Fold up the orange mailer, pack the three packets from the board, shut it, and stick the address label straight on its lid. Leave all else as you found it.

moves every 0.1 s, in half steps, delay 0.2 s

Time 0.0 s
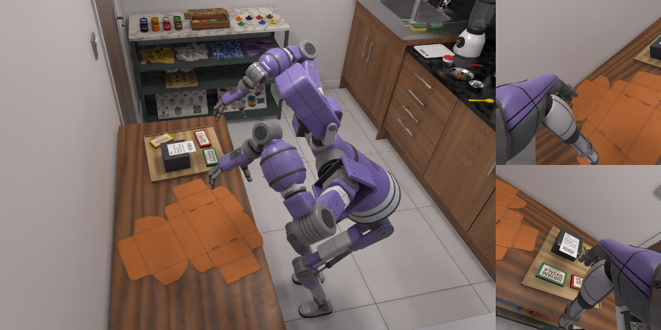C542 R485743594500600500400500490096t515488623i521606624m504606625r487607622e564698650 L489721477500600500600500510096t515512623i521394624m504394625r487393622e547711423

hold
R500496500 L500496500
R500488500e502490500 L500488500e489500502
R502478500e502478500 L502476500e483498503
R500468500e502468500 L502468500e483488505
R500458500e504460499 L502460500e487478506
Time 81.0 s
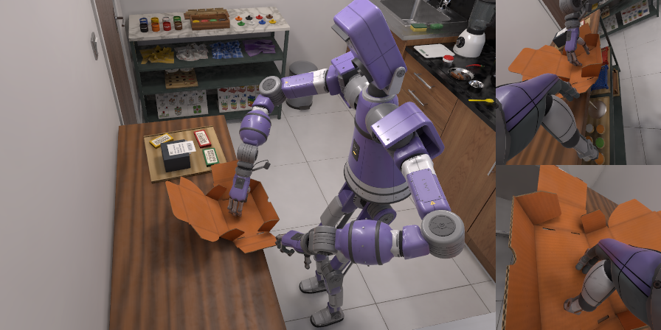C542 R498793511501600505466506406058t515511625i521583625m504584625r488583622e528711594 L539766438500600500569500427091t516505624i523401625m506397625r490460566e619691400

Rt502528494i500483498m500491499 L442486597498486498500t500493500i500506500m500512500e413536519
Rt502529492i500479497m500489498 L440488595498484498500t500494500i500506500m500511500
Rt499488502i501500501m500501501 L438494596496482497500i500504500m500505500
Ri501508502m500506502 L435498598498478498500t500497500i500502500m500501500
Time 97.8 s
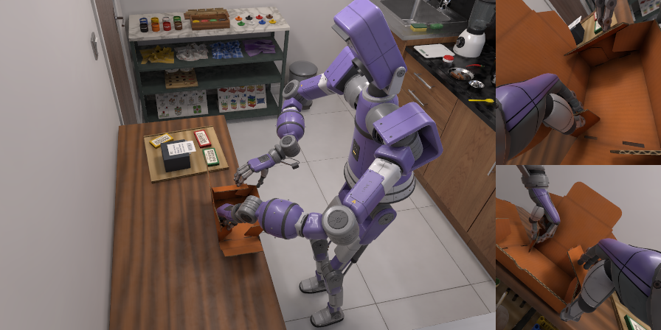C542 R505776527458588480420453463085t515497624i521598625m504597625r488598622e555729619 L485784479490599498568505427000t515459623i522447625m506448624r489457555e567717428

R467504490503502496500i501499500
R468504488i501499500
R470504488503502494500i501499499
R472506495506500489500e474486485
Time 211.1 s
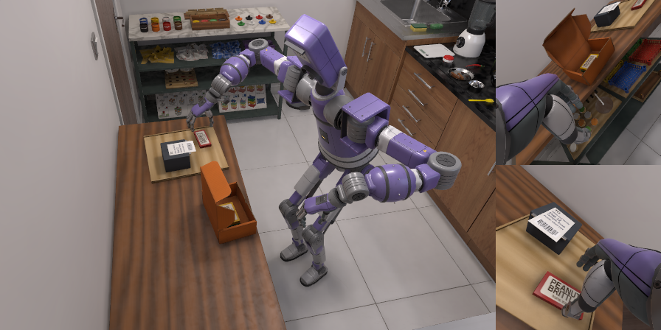C542 R451776617500600500406500465075t515502625i521592626m504592626r488592622e516714687 L558759467500600500599500486040t515481624i521426626m504425626r487425622e654707476

R502542500
R500532500
R500530500
R500518500
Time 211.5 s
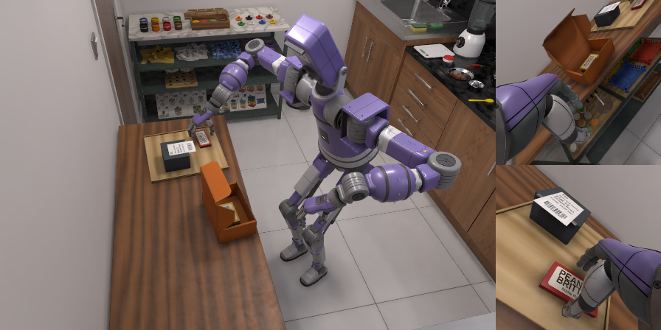C542 R451787617500600500406500465075t515502625i521592626m504592626r488592622e513714685 L558759467500600500599500486040t515481624i521426626m504425626r487425622e654707476

hold
R500500500
hold
Rt500502500i500499500m500498500r500498500
Rt500504500i500497500m500496500r500495500
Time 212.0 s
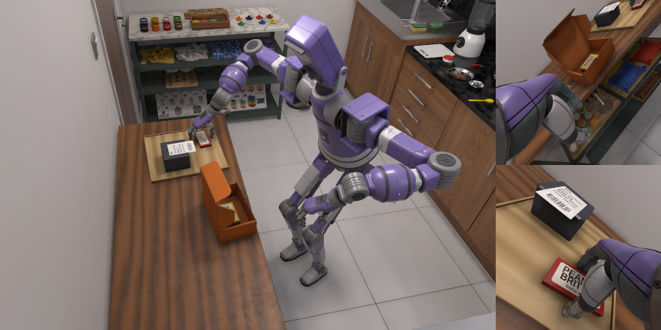C542 R451791617500600500406500465075t515502625i521592626m504592626r488592622e512714684 L558759467500600500599500486040t515481624i521426626m504425626r487425622e654707476

Rt500504500m500495500
Rt500504500i500497500m500495500r500495500
Rt500504500i500497500m500495500r500495500
Rt500504500i500497500m500495500r500495500
Rt500504500i500497500m500495500r500495500
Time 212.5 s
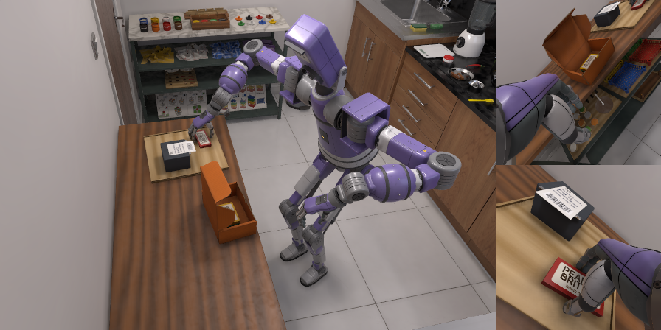C542 R451791617500600500406500465066t515507625i521588626m504586626r488586622e512714684 L558759467500600500599500486040t515481624i521426626m504425626r487425622e654707476

Rt500504500i500496500m500494500r500495500
Rt500504500m500494500r500495500
Rt500504500i500496500m500494500r500495500
Rt500499500i500496500m500499500r500495500
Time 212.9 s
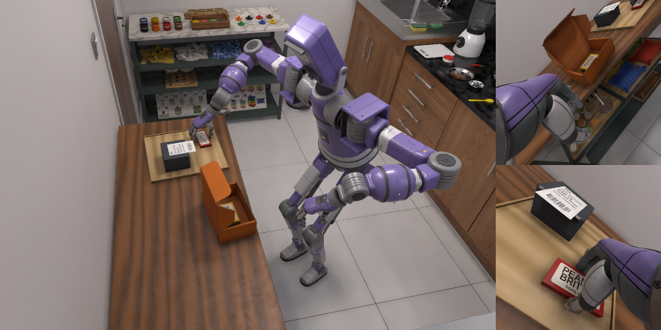C542 R451791617500600500406500465056t515511625i521584626m504580626r488580622e512714684 L558759467500600500599500486040t515481624i521426626m504425626r487425622e654707476

Ri500496500m500500499r499500500
Ri500495500r500501500
Ri500495500
Ri500494500
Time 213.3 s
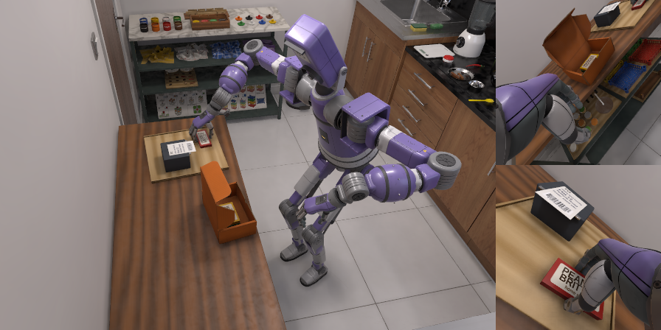C542 R451791617500600500406500465054t515510625i521580626m504578626r488577622e512714684 L558759467500600500599500486040t515481624i521426626m504425626r487425622e654707476

Rt500505500i500498500m500499500r500499500
Rt500511499i500497499m500497499
Rt501516499i500494499m500496500r500498499
Rr500498499
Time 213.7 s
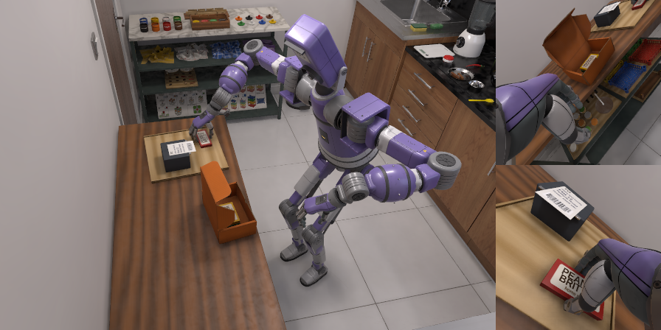C542 R451791617500600500406500465053t515510625i521577626m504578625r488577622e512714684 L558759467500600500599500486040t515481624i521426626m504425626r487425622e654707476

Rt501514499i500491499m500495500
Rm501495499
hold
hold
R500454500
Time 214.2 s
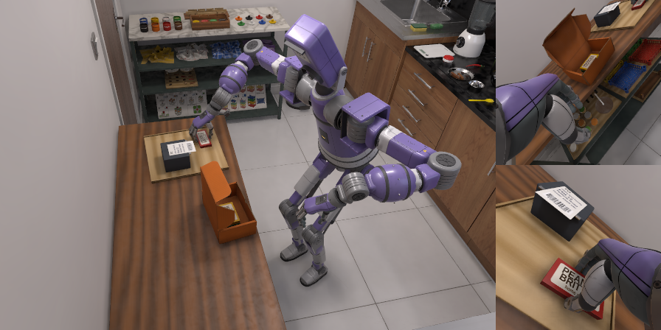C542 R451791617500600500406500465050t516512625i521577626m504577625r488577621e512714684 L558759467500600500599500486040t515481624i521426626m504425626r487425622e654707476

R500408498
R509392483
R519404465
R532436437
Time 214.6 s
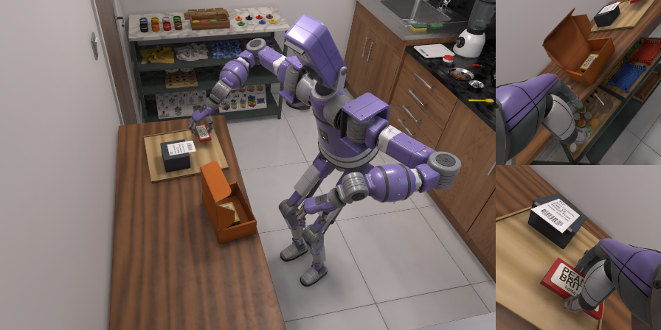C542 R451779617500600500406500465050t516512625i521577626m504577625r488576621e515714686 L558759467500600500599500486040t515481624i521426626m504425626r487425622e654707476

R544466413
R550490403
R551496400e421478441
R553496400e418470428
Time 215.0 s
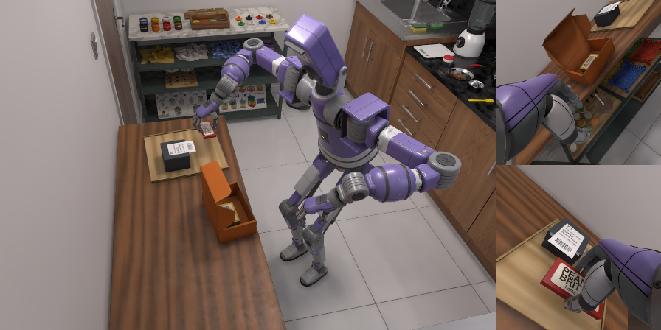C542 R459767602500600500406500465050t516512625i521577626m504577625r488576621e510712683 L558759467500600500599500486040t515481624i521426626m504425626r487425622e654707476

R553494398
R553498400
R553496398
R553498400e436476374
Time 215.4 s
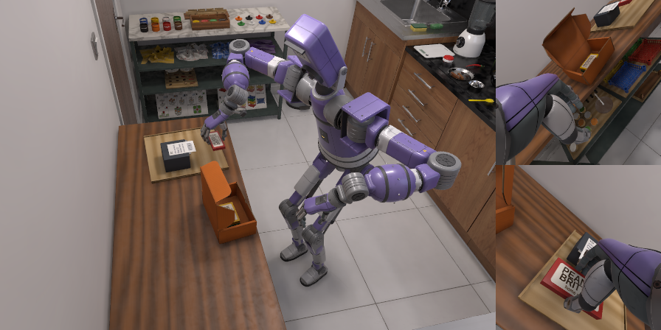C542 R470766581500600500406500465050t516512625i521577626m504577625r488576621e493707668 L558759467500600500599500486040t515481624i521426626m504425626r487425622e654707476

R553496400
R551496400
R547498397
R544502394e483494369
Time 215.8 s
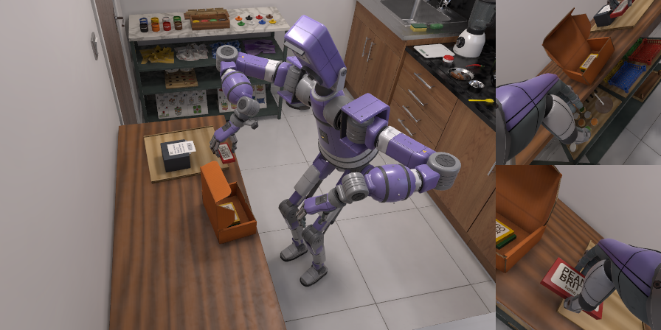C542 R481766560500600500406500465050t516512625i521577626m504577625r488576621e480702642 L558759467500600500599500486040t515481624i521426626m504425626r487425622e654708476

R540506393e497496369
R536508393e506504377
R532510392e515510383
R522510390e522512392
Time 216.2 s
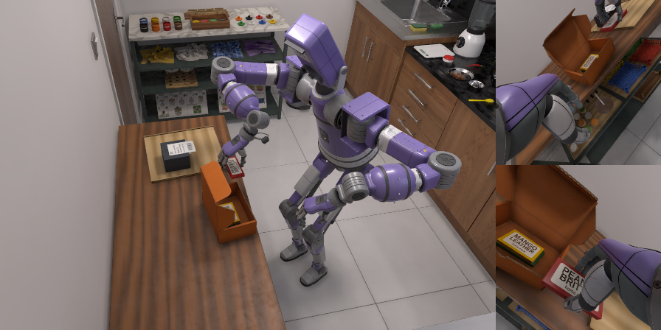C542 R490766538500600500406500465050t516512625i521577626m504577625r488576621e476701614 L558759467500600500599500486040t515481624i521426626m504425626r487425622e654707476

R510510388e528512401
R496516389e530518414
R484514399e532516427
R485512438
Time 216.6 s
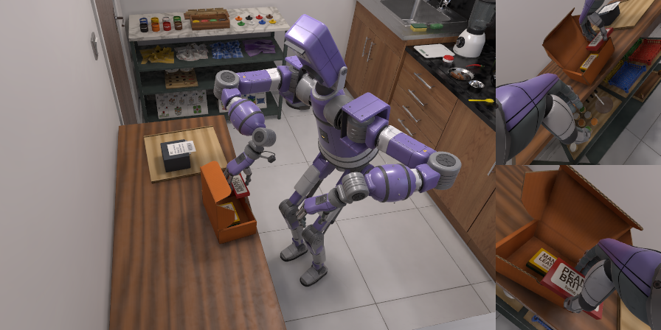C542 R494769515500600500406500465050t516512625i521577626m504577625r488576621e481704591 L558759467500600500599500486040t515481624i521426626m504425626r487425622e654707476

R490504476
hold
hold
hold
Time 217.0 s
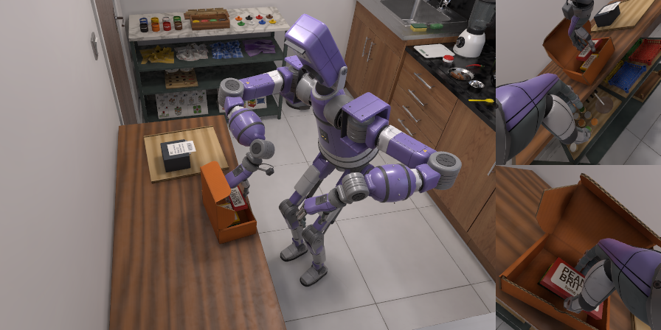C542 R492771504500600500406500465050t516512625i521577626m504577625r488576621e485706580 L558759467500600500599500486040t515481624i521426626m504425626r487425622e654707476

hold
R478516486500492500500
R460534472500484500500
R464550475500486500500
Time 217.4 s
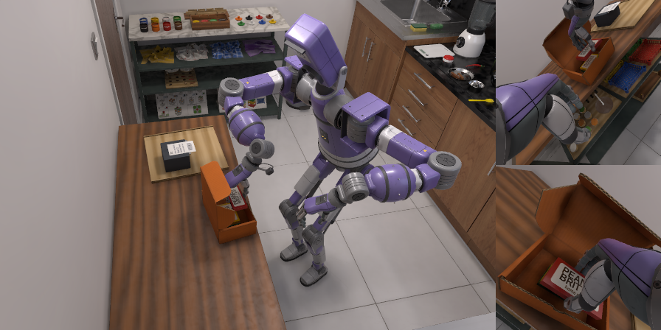C542 R491771504500600500407500464050t516512625i521577626m504577625r488576621e485706581 L558759467500600500599500486040t515481624i521426626m504425626r487425622e654707476

R478556486500492500500
R493550495
R498536498e503516494
R500520500
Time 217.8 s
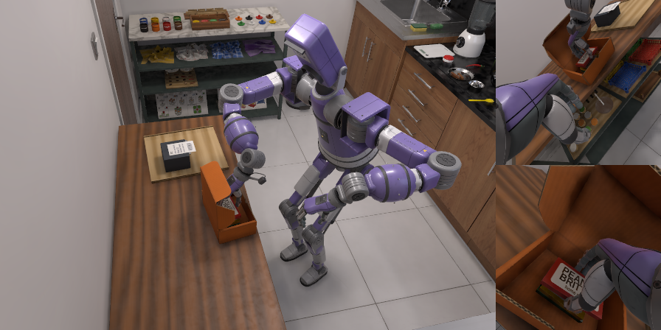C542 R485782499500600500410501457050t516512625i521577626m504577625r488576621e486712580 L558759467500600500599500486040t515481624i521426626m504425626r487425622e654707476

hold
Rt500514498m499495498r501500501
hold
Rt500511499i499493499m500496499 Lt500502500i500498499m500498499r500497500
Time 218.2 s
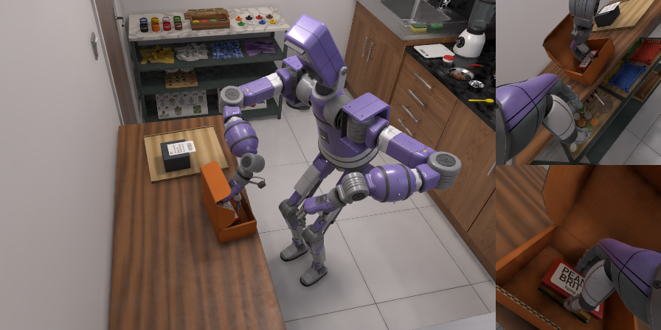C542 R485785499500600500410500457050t516512625i521577626m504577625r488576621e486715580 L558759467500600500599500486040t515481624i521426626m504425626r487425622e654707476

Rt500504500i500498500m501499500r499499499 Lt500508500i500492499m500492499r500492500
Rt500499500i500501500m501501500r499500499 Lt500510500i500490500m500491500r500490500
Rt500499500m500501500r499501499 Lm500493500
Rt500499500i500502500m500502500r500502500
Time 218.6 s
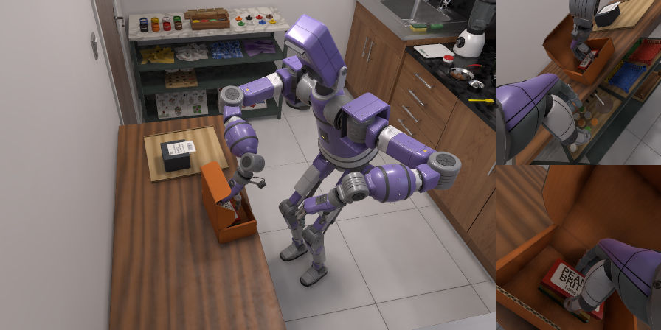C542 R485785499500600500410500457051t516511625i521577626m504577625r488577622e486715580 L558759467500600500599500486049t515485624i521421625m504421625r487420622e654707476

Rt500498500i500502500m500503500r500503500
Rt500495500i500507500m500507500r500508500
Rt500493500i500509500m500509500r500510500
Rt499496500
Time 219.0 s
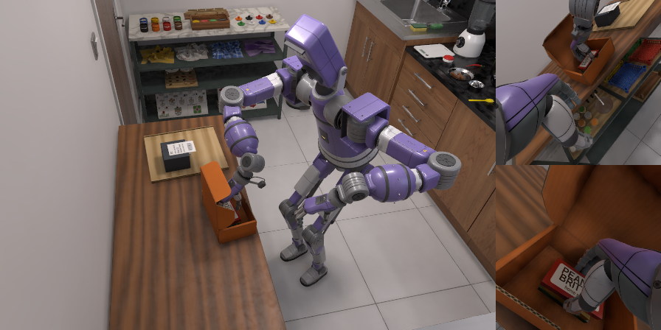C542 R485785499500600500410500457056t516509625i521580626m504580625r488579621e486714580 L558759467500600500599500486060t515491624i521416626m504416625r487415622e654707476

Rt499500500
hold
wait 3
R502494500
R509462506
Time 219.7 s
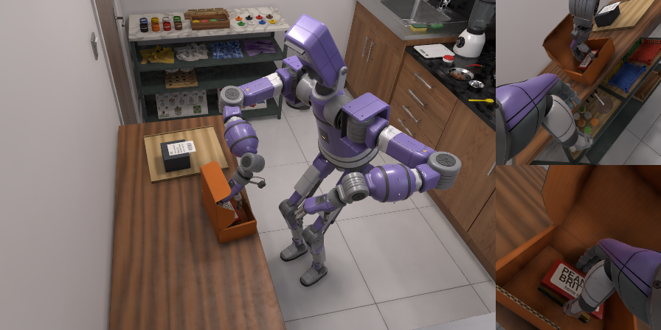C542 R485785499500600500410500457068t515505625i521588626m504588625r488588621e486714580 L558759467500600500599500486060t515491624i521416626m504416625r487415622e654707476

R519428516500502500500
R534424539500500500500e487450526
R544442561500496500500e483456540
R541458579500486500500e474466564
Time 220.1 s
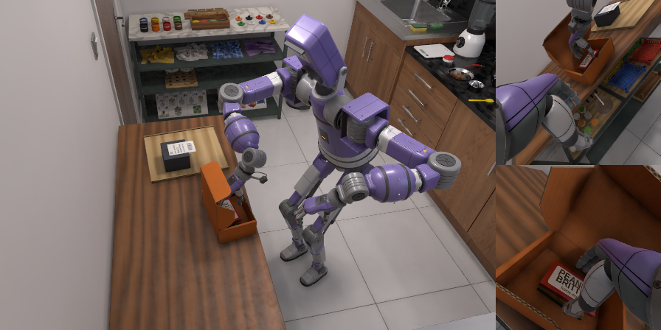C542 R486780500500600500410500457068t515505625i521588626m504588625r488588621e485711581 L558759467500600500599500486060t515491624i521416626m504416625r487415622e654707476

R528470591502478498500e470474584 L494500499
R506476599502474498500e471476604 L467496494500502500500
R488482597500472498500e476484620 L437494487500504500500
R472484599500472498500e483488635 L420492481500506500500
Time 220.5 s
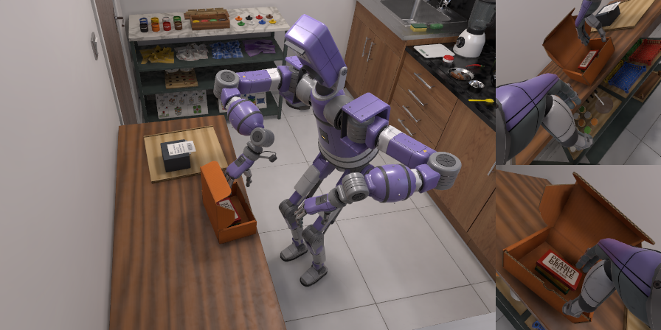C542 R495767516500600500414499449068t515505625i521588626m504588625r488588621e480703594 L558759467500600500599500486060t515491624i521416626m504416625r487415622e653707475

R464484597502472500500e495488639 L416490481
R461480592502472500500e510490636 L420492481500504500500
R456476583500472498500 L422492482500504500500e421512467
R437466558500474498500 L420492481498506502500
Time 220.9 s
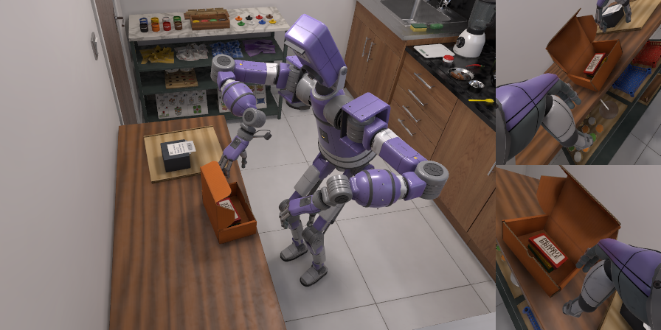C542 R490764536500600500425500433068t515505625i521588626m504588625r488588621e476700620 L543758464500600501598500482060t515491624i521416626m504416625r487415622e639710466

R422462528500474498500e520490571 L420496483498506500500
R412458490500474502500e507482520 L420488481498504502500
R411472465502474500500e495488483 L418494481500504502500
R414486450502474500500e486496455 L420494481500506500500
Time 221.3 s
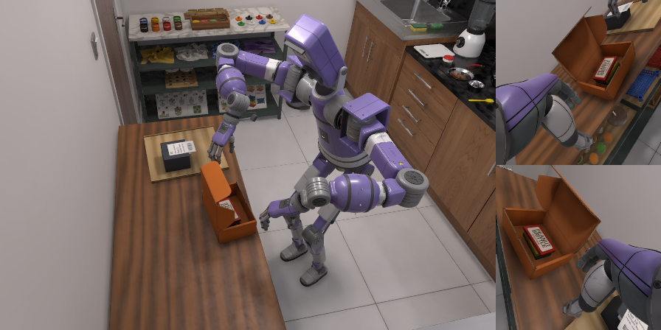C542 R478757549501600500440500420068t515505625i521588626m504588625r488588621e480699643 L527756460500600500598500479060t515491624i521416626m504416625r487415622e623712460

R420488439500476502500e485496440 L418490483500508500500
R451496424497484508500e484496430 L417490487500512502500
R483500418496492511500 L417490489500516502500
R502504443496496509500 L419492489498518500500
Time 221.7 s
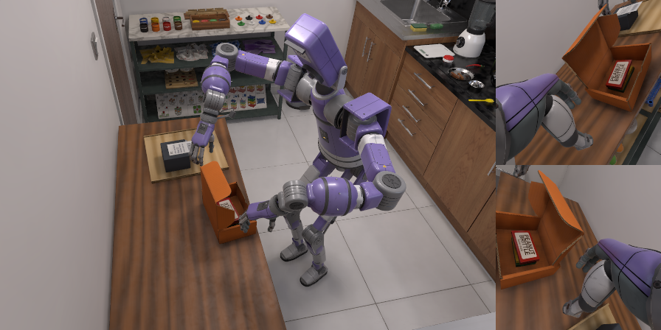C542 R460753539501600500455501411068t515505625i521588626m504588625r488588621e479697635 L510755456501600501597499474060t515491624i521416626m504416625r487415622e604713458

R504502478 L422490494498518502500
L431494512497514504500
L445498524497508506500
L463502534497504508500
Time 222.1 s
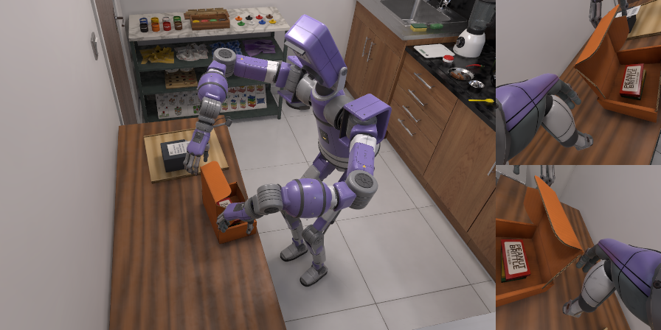C542 R458753527495600498459496409068t515505625i521588626m504588625r488588621e477697625 L492753454500600500593500462060t515491624i521416626m504416625r487415622e584714461

L477504538497500508500
R500500500 L489502526
L496502511499500504500
hold
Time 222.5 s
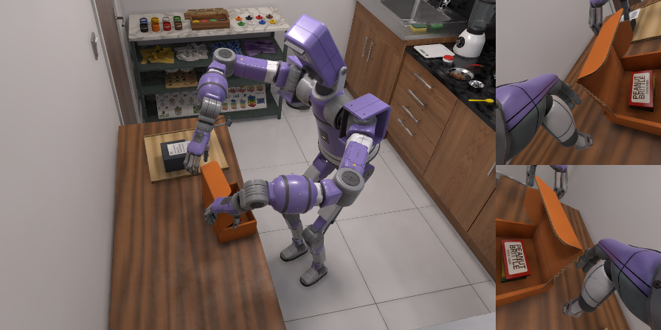C542 R458753528495600498459496409068t515505625i521588626m504588625r488588621e477697625 L483753460496600498591503459060t515491624i521416626m504416625r487415622e577714463

hold
R516500481t500502500i500499500m500497500r500497500 L500500524e502494498
R530502461t500504500i500497500m500496500r500496500 L497502550e502494498
R538502448 L497502562e502494498
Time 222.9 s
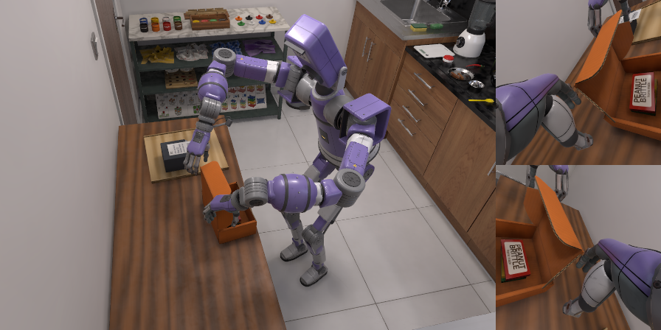C542 R458753528495600498459496409068t515505625i521588626m504588625r488588621e477697625 L482753462494600498591504459060t515491624i521416626m504416625r487415622e578715463

R538504450t500501500i500501500m500499500 L497504560
R540506457499500504500t500505500i500499500m500498500 L502504557500500502500
R543510467497500508500t501510500i500496500m500497500 L509508552497500508500
R549520489495500517500t501514499i500493499m500496499r500496500 L529520540495500515500
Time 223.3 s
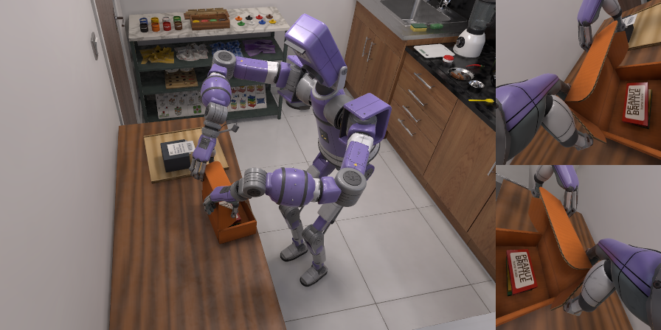C542 R465753518495600498459496409062t515508625i521586626m504585625r488585621e477696616 L482753473494600498591504459061t515491624i521415626m504416625r487415622e578714462

R550528507492500523500t501511499i500493500m500497500 L544528528492500521500
R539522509t501506500m500497500r500494500 L536522517495500515500t501498500i500501499
R518512503499500504500t501501500i501495500m500499500 Lt501497500i501503499
Rt501499500i501498500 L500504502t501494500i501501500m500501500r500505500
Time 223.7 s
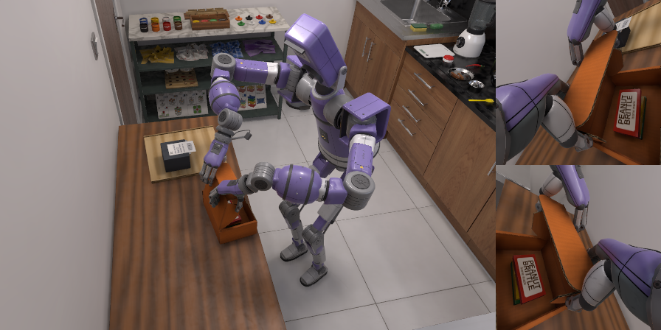C542 R473756515484598494459488409052t514516624i520585625m504581625r488582621e477697614 L486756481484599494590512459063t514493624i520413626m504416625r487415622e587716460

Rt500498500i501499500m500501500 Lt501490500i500503501m500502500
Lt501489500
Rt501499500i501500500 L498502500t501492500
Rm500501500 Lt501497500i501502500
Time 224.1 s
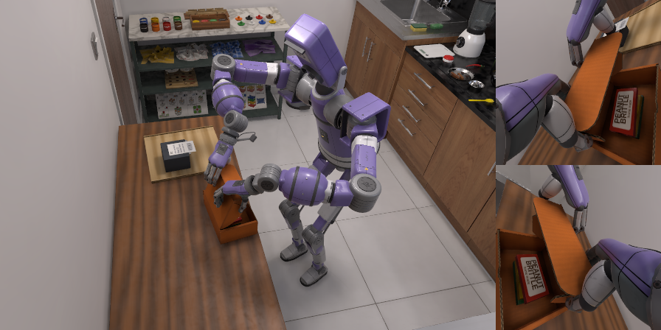C542 R475757516482598493460486410053t514514624i520584625m504580625r488578621e477698614 L488758482482598493590514459061t514491624i520414625m504417625r487419622e590717460

Lt501500500i501501500m500499500
Rt501500500
Lt501500500i501500500
Lt501500500
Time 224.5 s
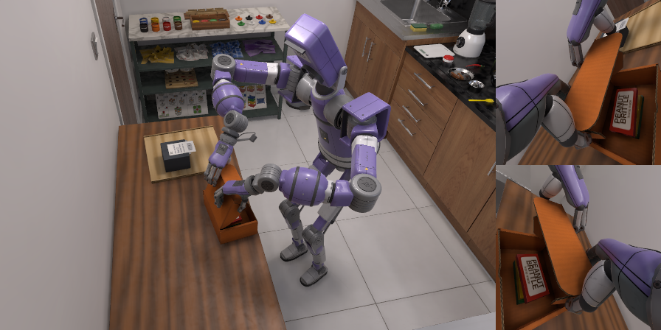C542 R475758516482598493460486410056t513512624i520585625m504581625r488578621e477698614 L488758482481598494590514458057t514488624i520414626m504418625r487420622e590717460

Rt501500500
hold
R502506500500498502500i501500500 L500504500500500502500t501499501
R513518504498500510500 L511516504496500509500m500499500
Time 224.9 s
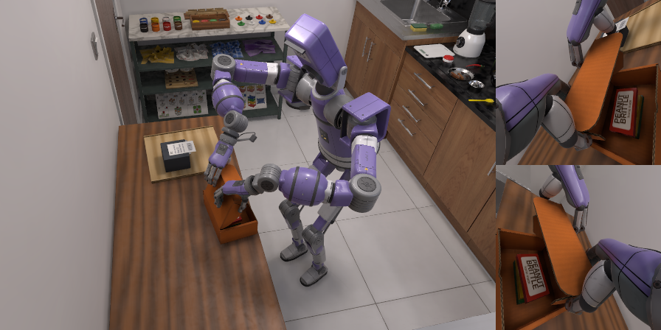C542 R475758516482598493460486410057t513511624i520585625m504581625r488578621e477698613 L488758482482598493590514458061t514491624i521414625m504417625r487420622e590717460

R524530511495500515500 L523530508493500515500t502499500
R530538512492500519500e496528497 L528538511492500519500t502497500i500501500
R526540511492500521500 L524540511492500519500t502492500i500504500m500502500e543518498
R517528505 L515528507494500513500t501489500i500506500m500503500e529508499
